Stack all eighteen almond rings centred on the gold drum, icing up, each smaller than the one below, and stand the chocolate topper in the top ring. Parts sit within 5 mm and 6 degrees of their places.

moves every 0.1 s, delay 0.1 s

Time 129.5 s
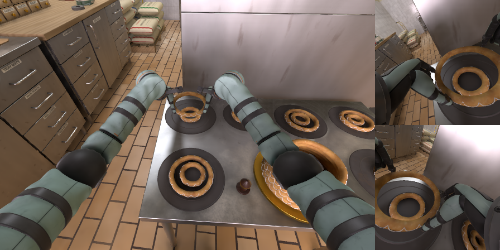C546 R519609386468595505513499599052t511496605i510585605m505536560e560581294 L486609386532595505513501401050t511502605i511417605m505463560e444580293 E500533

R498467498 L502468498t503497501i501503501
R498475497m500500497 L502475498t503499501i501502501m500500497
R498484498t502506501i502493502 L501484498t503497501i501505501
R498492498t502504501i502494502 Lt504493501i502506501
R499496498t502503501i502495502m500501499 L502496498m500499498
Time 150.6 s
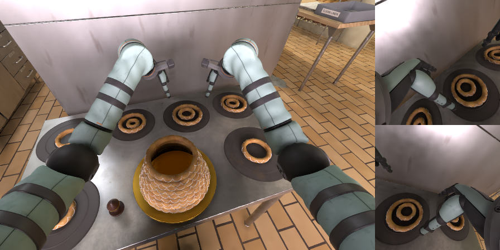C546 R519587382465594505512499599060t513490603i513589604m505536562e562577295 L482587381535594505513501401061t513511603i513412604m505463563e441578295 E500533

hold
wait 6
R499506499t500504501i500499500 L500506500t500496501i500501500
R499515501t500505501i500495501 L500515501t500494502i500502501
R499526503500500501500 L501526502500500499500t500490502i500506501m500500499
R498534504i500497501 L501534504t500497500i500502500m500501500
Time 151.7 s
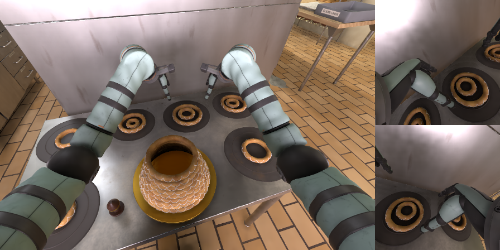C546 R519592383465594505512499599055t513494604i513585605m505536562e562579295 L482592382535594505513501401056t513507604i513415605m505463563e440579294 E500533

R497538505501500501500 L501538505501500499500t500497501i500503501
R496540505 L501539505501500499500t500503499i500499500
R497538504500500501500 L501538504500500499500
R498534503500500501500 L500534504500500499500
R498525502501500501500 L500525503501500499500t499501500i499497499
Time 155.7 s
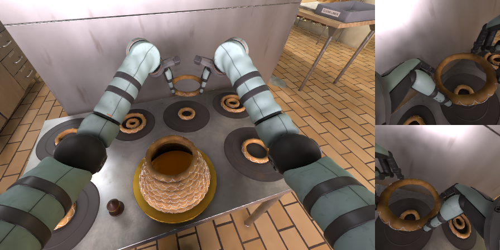C547 R514588387463593505512500599051t509496605i511582606m506537554e555572297 L487588387537593505513500401052t509504605i511417606m505463553e446572296 E500533

B476488514
B467483520
B460479524
Lt502493501m500499499 B453475528
B448472531
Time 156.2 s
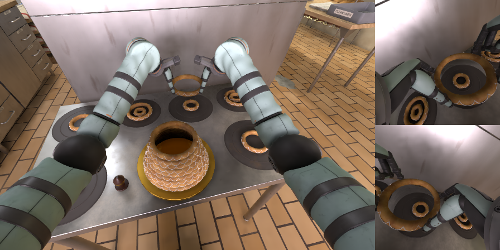C547 R514587387463593505512499599051t509496605i511582606m506537553e556572299 L487588387537593505513500401052t509504605i511417606m505463553e446573299 E500533

B445470533
B444470534
B444470534
B446471533
B450473531
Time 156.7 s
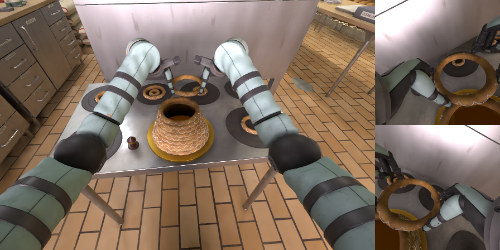C546 R514587387463593505512499599051t509496605i511582606m506537553e555572300 L487588387537593505513500401052t508504604i511417606m505462552e446572301 E500533

B454475527
Lt504493502 B461479523
B469484519
B478489513
B487493507
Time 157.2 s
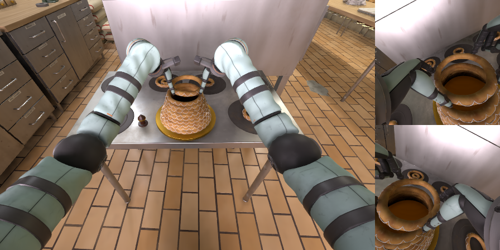C546 R513587388462592505512499599051t509496605i511582606m506537553e554572299 L487588388537593505513501401052t509504605i511417606m505462552e446572299 E500533

hold
hold
hold
hold
hold
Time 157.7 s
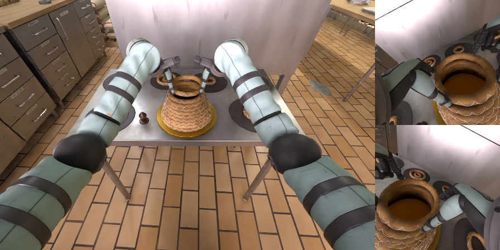C547 R514588387463593505512500599051t509496605i511582606m506537553e555572296 L487588387537593505513500401052t509504605i511417606m505462552e447572296 E500533

hold
hold
hold
hold
hold
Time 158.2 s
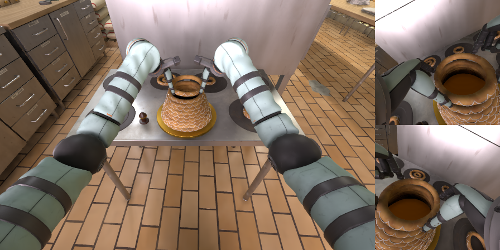C547 R514588387463593505512500599051t509496605i511582606m506537553e555572297 L487588387537593505513500401052t509504605i511417606m505462552e446572296 E500533

R497500497 L500500497
R496504496 L499504496
R496506497 L500506496
R498506498 L501505498
R499505498 L502504498
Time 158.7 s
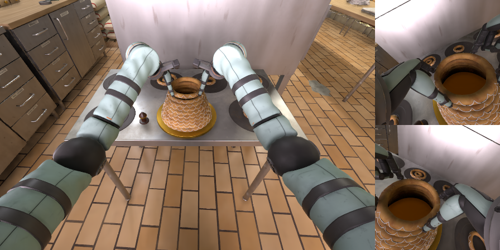C547 R513590387463593505512499599051t509496605i511582606m506537553e555573297 L486590387537593505513500401052t509504605i511417606m505462552e446574296 E500533

R499503497 L502503497
L502501497
R498499498
hold
hold
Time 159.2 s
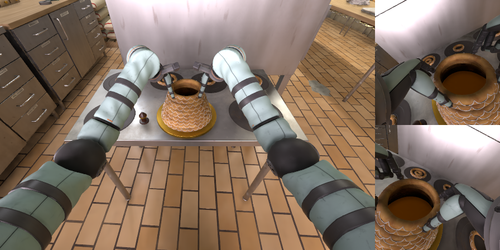C546 R513592387462593505512500599051t509496605i511582606m506537553e555574296 L486592387537593505513500401052t509504605i511417606m505462552e445575296 E500533

R505497498 L495497498t503495501i502505501
R510496498t504503501i502497501m500500502 L490496498t501498500i501502500
R509494498t503496499i501505499m500499506 L491494498t499502499i499498499
R506490497t501490497i500511497m500499507 L495489498t499506499i499494499m500500501
R503481497t500490497m500500505 L497480498t501508498i500493498m500501504
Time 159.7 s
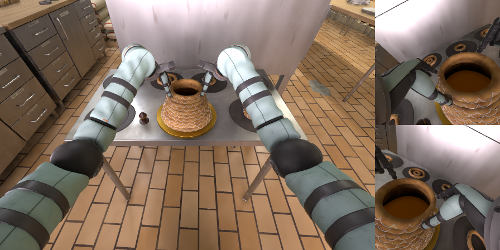C547 R516590387462592505512499599049t513497605i513581606m506537557e557575296 L483591387537593505513500401050t510503605i512418606m505462552e444576295 E500533

R501475498m500500504 L499475498t502506499i501494499m500500505
R500482498 L500482498t502504499m500500505
R500493498 Lt502502500m500500505
Lm500501504
R500498499 Lm500501504
